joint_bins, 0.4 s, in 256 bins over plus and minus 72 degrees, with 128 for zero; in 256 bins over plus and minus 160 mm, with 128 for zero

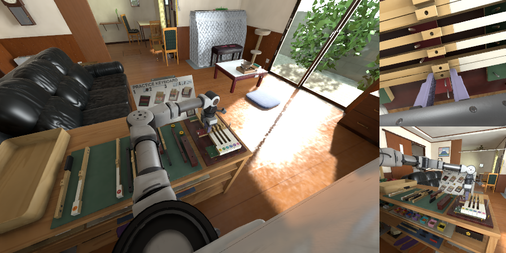R joints -7 89 97 85 90 83 12, 712 -332 72, 0 -1 -100, -100 -1 0, 28. Torso joints 625. Base. Camera 245 -29 658, 65 -25 -72, -37 -93 0

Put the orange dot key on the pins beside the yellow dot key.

128 129 127 128 127 129 128 99 128 128 128 128
